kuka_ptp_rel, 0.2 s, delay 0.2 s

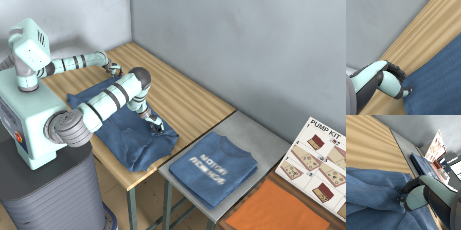R joints 110 22 -138 92 102 -68 173, 500 -161 24, 0 0 -100, 50 -87 0, 2, tips 14 37 100, 18 50 103, 4 52 103. L joints 43 42 -29 69 56 -62 39, 628 331 13, 2 0 -100, -100 0 -2, 20, tips 13 -24 104, 18 -55 105, 3 -57 105. Torso joints 260. Base. Camera -228 -957 1174, 52 49 -69, 72 -70 5

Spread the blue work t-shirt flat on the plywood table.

R: PTP_REL {A1 0.07, A2 -0.06, A3 0.01, A4 0.17, A5 -0.03, A6 -0.03, A7 0.23}
R: GRIP(0.0)
R: SET_thumb({thumb_x 0.7, thumb_y 3.0, thumb_z -0.3})
R: SET_index({index_x 0.4, index_y -3.4, index_z -1.2})
R: SET_middle({middle_x 0.0, middle_y -1.0, middle_z -0.5})
L: PTP_REL {A1 -0.40, A2 0.26, A3 0.09, A4 0.76, A5 -0.07, A6 -0.21, A7 0.38}
L: GRIP(0.0)
L: SET_thumb({thumb_x 0.0, thumb_y -4.7, thumb_z -2.0})
L: SET_index({index_x 0.0, index_y 3.4, index_z -0.9})
L: SET_middle({middle_x 0.0, middle_y 2.2, middle_z -0.9})
